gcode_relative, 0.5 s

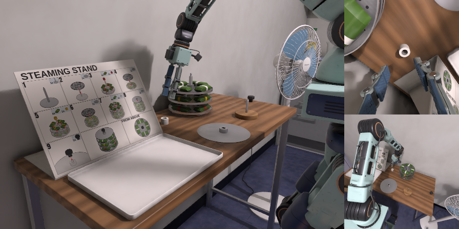R 609 47 128, 14 24 -96, -86 50 0, 52. Base. Camera 11 917 379, 53 -79 -31, -83 -56 1

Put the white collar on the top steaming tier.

G91 G1 X0.9 Y19.4 Z-61.2 A2.8 B-1.2 C-4.8 S52.3
